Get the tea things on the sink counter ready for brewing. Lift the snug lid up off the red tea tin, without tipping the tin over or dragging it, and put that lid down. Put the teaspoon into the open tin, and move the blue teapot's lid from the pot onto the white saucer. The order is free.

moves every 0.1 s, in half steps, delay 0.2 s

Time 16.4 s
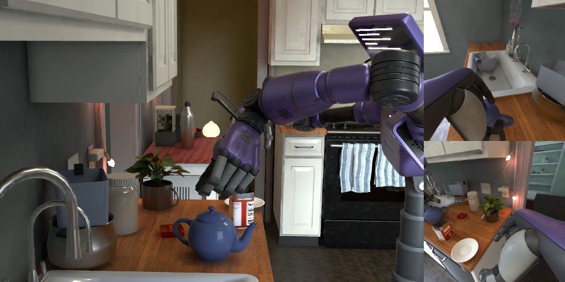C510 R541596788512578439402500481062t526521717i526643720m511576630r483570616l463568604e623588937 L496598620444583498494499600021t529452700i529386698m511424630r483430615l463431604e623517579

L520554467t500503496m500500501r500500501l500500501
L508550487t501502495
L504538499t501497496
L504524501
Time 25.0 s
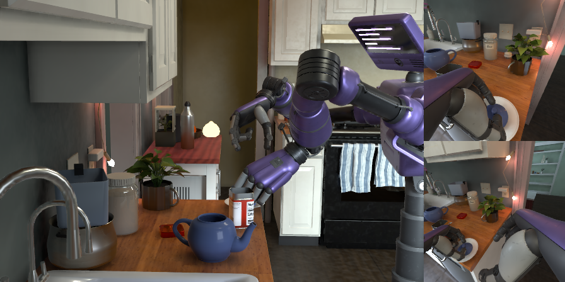C510 R541596788512579439402500481062t526521717i526643720m511576630r483570616l463568604e623588937 L530634734460582540571500571017t529449696i530387698m511424630r483430615l463432604e581512630

L502398495496490495500e531452491
L500396483496486495500t501496500i500504500e534452488
L495416451496484495500t500495500e538468470
L494446417496482495500i500504500e538492446
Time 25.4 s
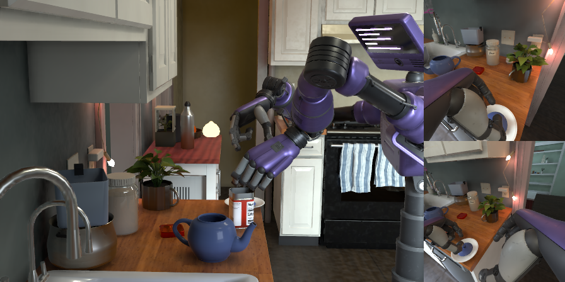C510 R541596788512579439402500481062t526521717i526643720m511576630r483570616l463568604e623588937 L530617733459584537566500575017t529449696i530387698m511424630r483430615l463432604e589501627

L490474395499482496500t500500499i500501500e537514430
L490490387499484496500t501498499i501503499m500500496r500499497l501499497e534526428
L490500387497484497500t500502500i500501500m500499500r500500501l501500500e530532430
L490504387495484498500t500498500i500504499m500500499r500500499l501499499e527534439
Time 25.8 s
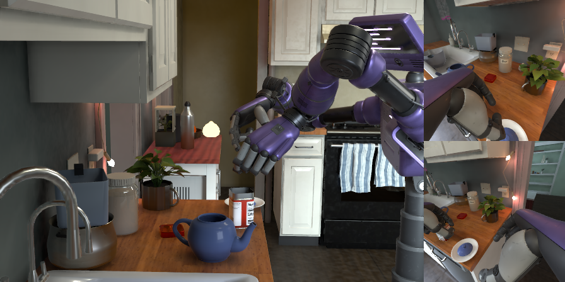C510 R541596788512578439402500481062t526521717i526643720m511576630r483570616l463568604e623588937 L528607715459586530556498583011t529445695i530391698m511424629r483430615l463432604e600500611

L490508389494482496500t500499501i500501501m500500503r500500502l500500502e523536445
L490510387494482496500t500497499i500502499m499500500r500500499l500500499
L491510386494482496500t500501500i500499500m499500502r500500501l500500501
L491510386495482498500t500500501e525536457
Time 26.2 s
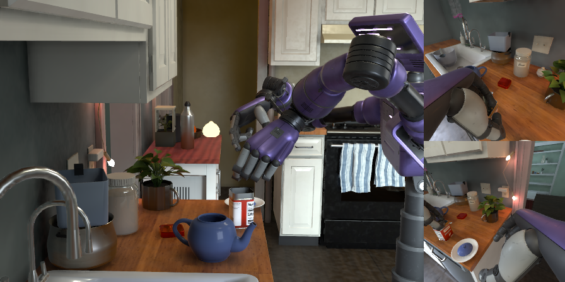C510 R541596788512579439402500481062t526521717i526643720m511576630r483570616l463568604e623588937 L525609688460588524547497588008t530443695i530393698m511424629r483429615l463432604e610507594

L491510386495482498500t500501501e521538463
L490516387494482496500e518536468
L488524390492480496500e509530478
L492536393492478496500e498528488
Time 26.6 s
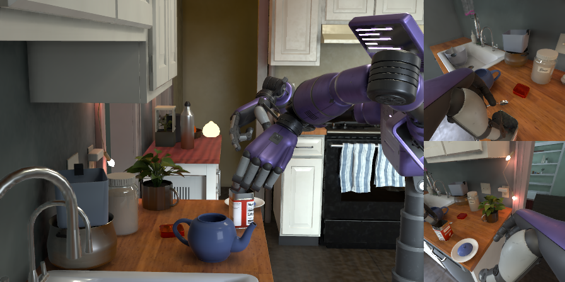C510 R541596788512579439402500481062t526521717i526643720m511576630r483570616l463568604e623588937 L522611668460589520539497592009t529443696i531392697m511424630r483429615l463431604e621517580

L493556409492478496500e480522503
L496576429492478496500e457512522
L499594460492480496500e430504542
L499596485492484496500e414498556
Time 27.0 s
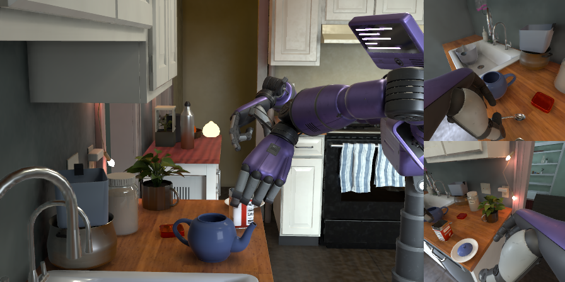C510 R541596788512579439402500481062t526521717i526643720m511576630r483570616l463568604e623588937 L520620647462591513527497596009t529443696i531392697m511424630r483429615l463431604e624525575

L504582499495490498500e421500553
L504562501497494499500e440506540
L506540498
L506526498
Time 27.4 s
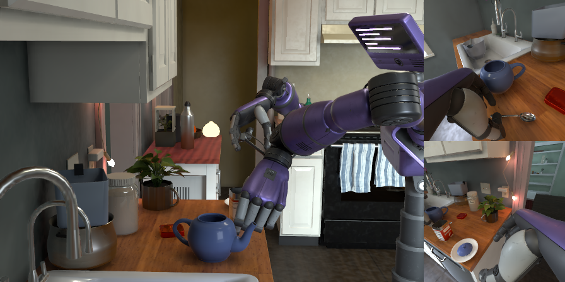C510 R541596788512579439402500481062t526521717i526643720m511576630r483570616l463568604e623588937 L519640644462592506517500599009t529443696i531392697m511424630r483429615l463431604e614527581

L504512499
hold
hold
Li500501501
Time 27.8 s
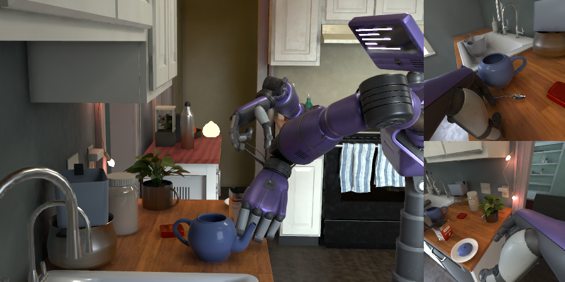C510 R541596788512579439402500481062t526521717i526643720m511576630r483570616l463568604e623588937 L520644644463593506517500599009t530443696i531392697m511424630r483429615l463431604e613528582

L504498499t499500500m499499500
L506490500
L510484499498498501500t499504500i499496500
L508480493499490504500t500508500i499492500
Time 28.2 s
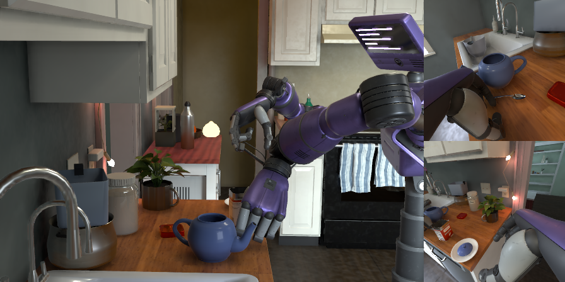C510 R541596788512579439402500481062t526521717i526643720m511576630r483570616l463568604e623588937 L520643644463593506517500599009t529444696i531392698m510424630r483429615l463431604e613527581

L504484486500482506500i500493499m499500500
L497490480499474509500
L494498477497470510500i500499500e444482552
L494500477497468510500e440470564
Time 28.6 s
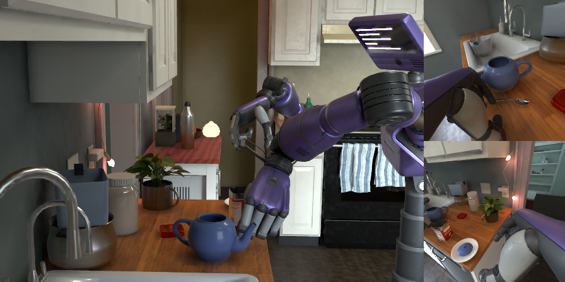C510 R541596788512579439402500481062t526521717i526643720m511576630r483570616l463568604e623588937 L520640641458591501505501600021t529451696i531385698m509424630r483429615l463431604e612526583

L494498477498468511500e442474563
L493496475498468511500e444476564
L493498475497468510500e445474566
L493500479498472507500e451484558
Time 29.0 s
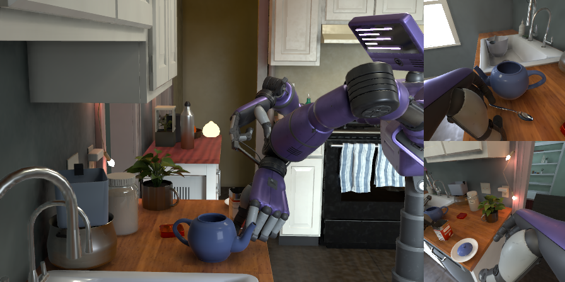C510 R541596788512579439402500481062t526521717i526643720m511576630r483570616l463568604e623588937 L517640634451586488478501597021t529452696i531384698m509424630r483429615l463431604e604520592

L492500484498476505500
L491506493499484503500i499500500
L490512501499494503500
L492514507
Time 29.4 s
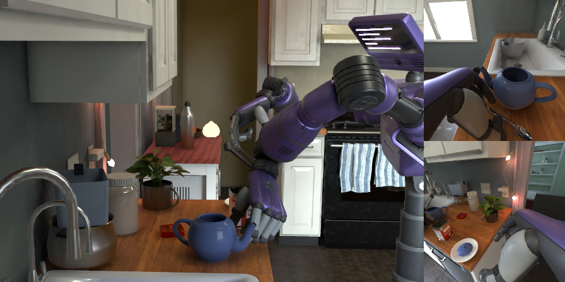C510 R541596788512579439402500481062t526521717i526643720m511576630r483570616l463568604e623588937 L515641631450584479463500593021t529452696i530384698m509424630r483429615l463431604e598518599

L494510506500500500500
L499504503i499500500m501500500
hold
hold
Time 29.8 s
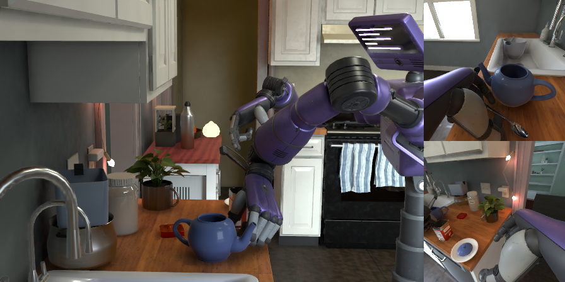C510 R541596788512579439402500481062t526521717i526643720m511576630r483570616l463568604e623588937 L513644632450584479462501593021t529452696i530384698m510424630r483429615l463431604e595519602

Li499501500m501500500
hold
L506500504500504500500
L510498509501508497500t500499500
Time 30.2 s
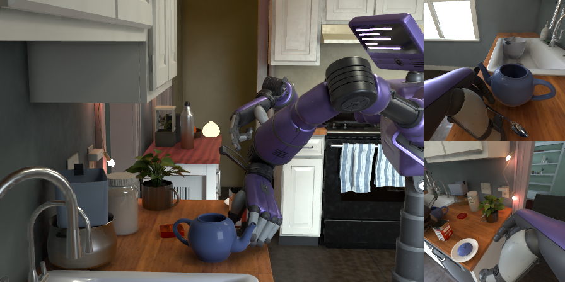C510 R541596788512579439402500481062t526521717i526643720m511576630r483570616l463568604e623588937 L514643632450584479463501593021t529452696i529384698m511424629r483429615l463431604e596519602

L515498512502512493500t500496499i500503499m500500499r500500499l501500499
L518498515503516490500t501494499i501505498m500500495r500500495l501500495
L519498517503518490500t500492498i501508497m500501494r500500495
L517496517503520490500i501505498m500500494r500500495l501499496
